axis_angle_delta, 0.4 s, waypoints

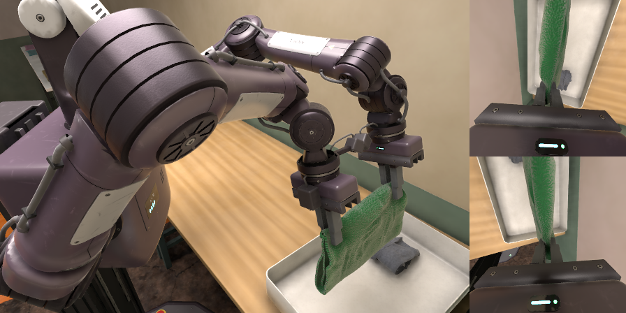R 478 -86 275, 21 -27 -94, 57 -75 34, 9. L 630 28 275, 21 -27 -94, -56 75 -34, 8. Base. Camera 343 -454 708, -7 82 -57, 100 4 -6

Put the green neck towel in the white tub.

right position: 3.2 -6.5 -11.6; rotation: 0.06 -0.21 -0.98 1.7; gripper: 0.5
left position: 3.5 -7.0 -11.6; rotation: 0.01 -0.30 -0.95 1.3; gripper: 0.4
base: 0.0 0.0 0.0
